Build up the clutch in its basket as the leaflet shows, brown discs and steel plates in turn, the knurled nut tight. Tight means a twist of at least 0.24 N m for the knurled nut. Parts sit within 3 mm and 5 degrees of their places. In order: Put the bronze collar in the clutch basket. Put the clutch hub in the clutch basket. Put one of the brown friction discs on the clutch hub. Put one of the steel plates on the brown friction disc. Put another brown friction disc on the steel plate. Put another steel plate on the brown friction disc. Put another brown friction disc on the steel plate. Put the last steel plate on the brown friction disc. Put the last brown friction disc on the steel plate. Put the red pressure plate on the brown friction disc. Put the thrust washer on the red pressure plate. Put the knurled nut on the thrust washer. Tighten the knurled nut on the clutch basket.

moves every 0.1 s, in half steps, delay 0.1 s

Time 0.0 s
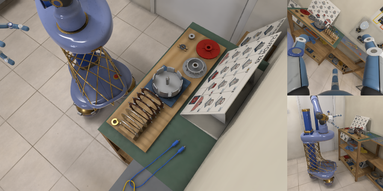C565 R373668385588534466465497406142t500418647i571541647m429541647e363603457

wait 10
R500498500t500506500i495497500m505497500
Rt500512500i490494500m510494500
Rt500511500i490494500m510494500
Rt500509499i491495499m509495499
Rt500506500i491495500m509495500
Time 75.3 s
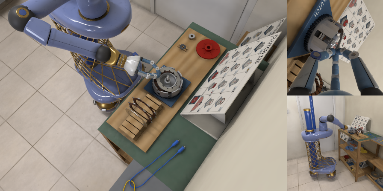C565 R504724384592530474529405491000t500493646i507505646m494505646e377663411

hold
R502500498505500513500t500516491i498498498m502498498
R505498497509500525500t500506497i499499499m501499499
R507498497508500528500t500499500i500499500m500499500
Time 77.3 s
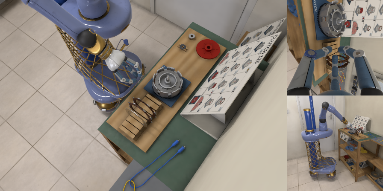C565 R481714376570564467517441421019t500482647i515509646m485509646e382625431

R487496468531542482500
R489498469531544480500
R489498469529542480500
R489498469529542480500
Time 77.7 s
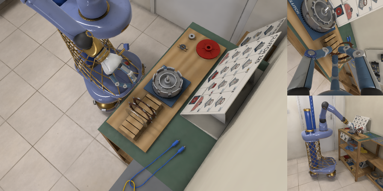C565 R477713369566563459477466409019t500482647i515509646m485509646e382625431

R489498469530542478500
R491498469528540478500
R492500472523536479500
R504510474516526485500
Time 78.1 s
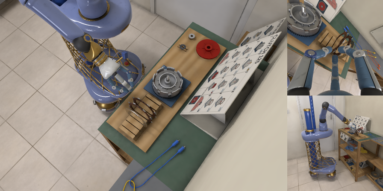C565 R475713361563562453446492416019t500482647i515509646m485509646e382626429

R514516476508512494500
R511512486502504498500
R505504497500502500500
hold
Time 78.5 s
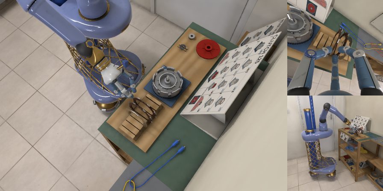C565 R476715357562562451438500421019t500482647i515509646m485509646e384629426

hold
hold
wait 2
R510510492
R520522482
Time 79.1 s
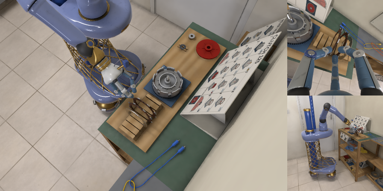C565 R477716357562561451438500422019t500482647i515509646m485509646e385629424

R523524481500498502500
R520518486
R512510494
hold
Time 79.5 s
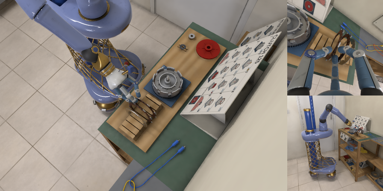C565 R481720354562562451438499421019t500482647i515509646m485509646e388632420

hold
hold
Rt500511499i490494499m510495499
Rt500517496i489493498m512494498
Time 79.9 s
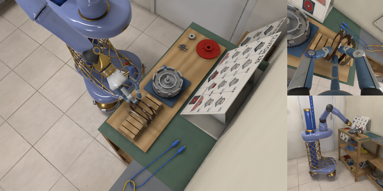C565 R481721353562562451438499421019t500483647i515509646m485508646e388633419

hold
Rt500514494i492495497m508495497
Rt500516492i489491494m509491495
Ri487487490m511487492
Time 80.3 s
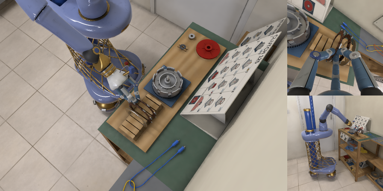C565 R481721353562562451438499421002t500492646i507507647m493507646e388633419

Ri486483487m513483489
Ri487482487m513481487
Rt500515491i487481487m512480487
hold
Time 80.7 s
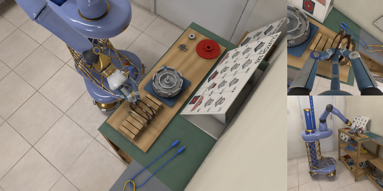C565 R481721353562562451438499421000t500491647i506504646m494504646e388633419

hold
R500474498
R500448500498500500500
R503438507493494503500
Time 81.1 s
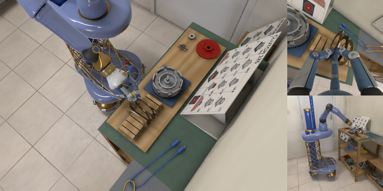C565 R481717353562562451438499421000t500489648i506502645m494502646e389631420

R506442510488484506500
R509464514479472510500
R513488523471462512500
R517498526464458512500
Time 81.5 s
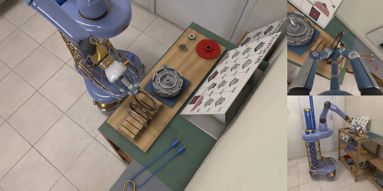C565 R483707356566560454452485413000t500489648i506502645m494502645e389624427

R517500526462456512500
R517500526463458510500
R515500526461460510500
R514500528459460507500
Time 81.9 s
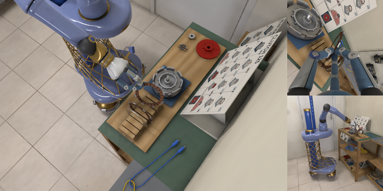C565 R487707363576553461488452413000t500489648i506502645m494502645e380633425

R516500528459462507500
R519500527459464507500
R519504527462466506500
R520506529466468505500
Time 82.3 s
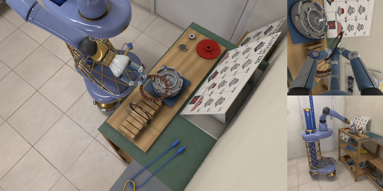C565 R491707370583546468514428432000t500489648i506502645m494502645e374643423

R522508530467468503500
R524510530467468503500
R522510528469470503500
R524508528467472501500
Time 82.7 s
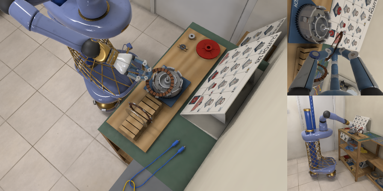C565 R496708376588541476527415455000t500489648i506502645m494502645e371650420

R524510530467472499500
R522516530467472499500
R521524525470476497500
R517534516480486498500
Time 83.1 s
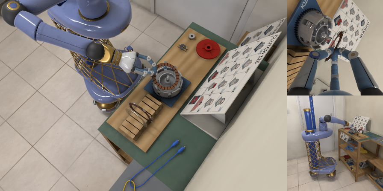C565 R501711382592536485533407484000t500489648i506502645m494502645e370662417

R509538506492494500500
R503524503
hold
hold
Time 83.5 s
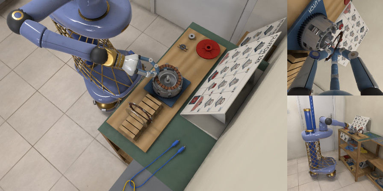C565 R503717384593534487533406492000t500489648i506502645m494502645e370671415

hold
hold
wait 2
R500504500498494498500
R498508498497490495500
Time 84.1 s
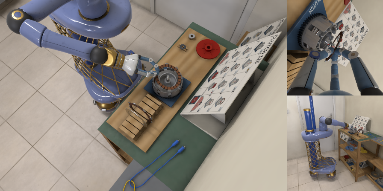C565 R503717384593534487534406492000t500489648i506502645m494502645e371671415

R498512498497492497500
R500520500
R502524500500498498500
R500522500
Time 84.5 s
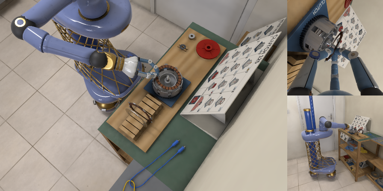C565 R503721384594532492532405496000t500489648i506502645m494502645e369684416

R500514500
hold
hold
hold
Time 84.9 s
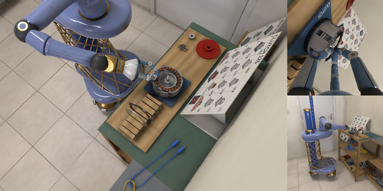C565 R503723384595531492531405496000t500489648i506502645m494502645e369686416

R500500500501500513500t500510495i499500499m501500499
R502502498504500526500t500501500i499500500m501500500
R504500499508500528500t500499500i501500500m499500500
R505496497508500528500t500497500i502499499m498499499
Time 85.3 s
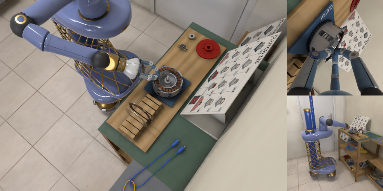C565 R503724384590543493542410493002t500488648i506504646m493504646e372674413

R500492498508500528500t500498499i502500499m497499499
R494492501508500528500t500498500i502501500m497500500
R485494505505500522500t500495499i507504501m493504501
R478494505503500515500t500495498i506504501m494505501
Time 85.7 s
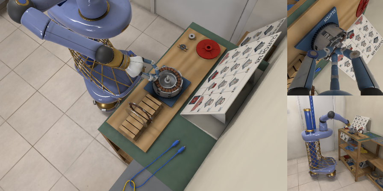C565 R502723384578562497561422488010t500484648i509504646m489504646e383650412

R465486502498498510500t500498499i505504501
R453478498489496504500
R438470482470490504500t500502500
R429466468454482506500i501501500
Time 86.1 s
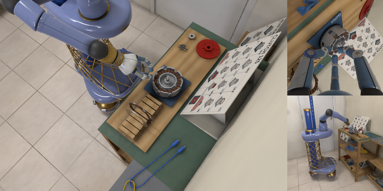C565 R493720384576565494565424495019t500481647i514508646m485508646e379646416

R430470455444478510500
R436476449442476513500
R448488441442476520500
R457498435441476524500e496492509
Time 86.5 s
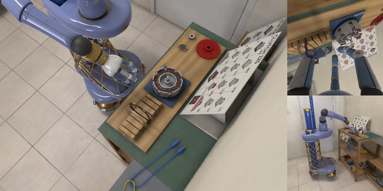C565 R478714373572566478568437537019t500482647i515509646m485508646e369645426

R462502432441478526500e505488503
R462502432442478528500e514478501
R466502433444478528500e525466498
R473506438451480528500e536458494
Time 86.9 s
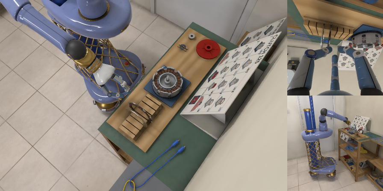C565 R469715355564565459566481573019t500483647i515509646m485508646e370642427

R488512452467488519500
R506516466483494511500e541476481
R508510481e524490485
Re512494494
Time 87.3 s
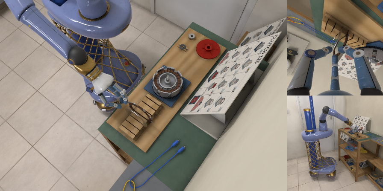C565 R468718348561564453562499579019t500483647i515509646m485508646e376638424

hold
hold
hold
R500500500
hold
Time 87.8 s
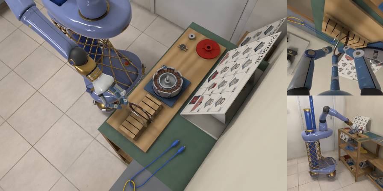C565 R468717348560564453562500579019t500483647i515509646m485508646e377637424

hold
R512512492e501518486
R524522485500498500500e500540471
R524524483e505538470
R520520486
